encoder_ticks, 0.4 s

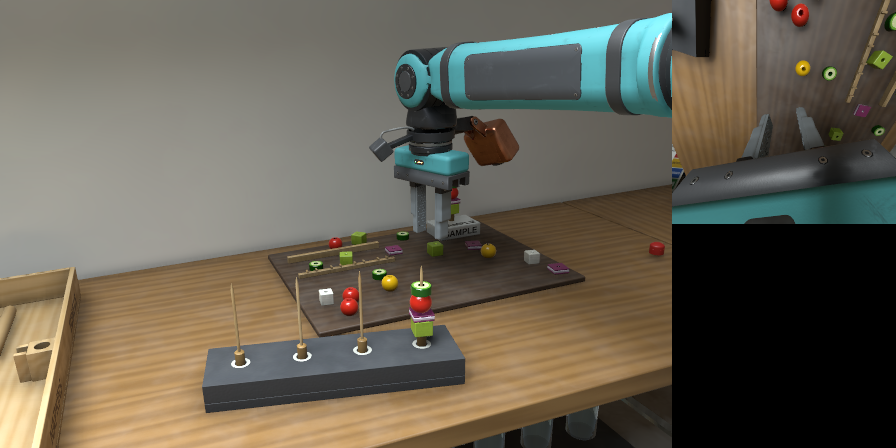R joints -27 8 87 0 85 81, 666 307 117, 0 0 -100, 81 58 0, 35. Base. Camera -182 475 419, 95 -3 -32, -4 -100 -5
1742,2138,3034,2049,3020,2972,35,0,0,2048

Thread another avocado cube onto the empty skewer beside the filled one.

1801,2232,2946,2046,3012,3071,35,0,0,2048
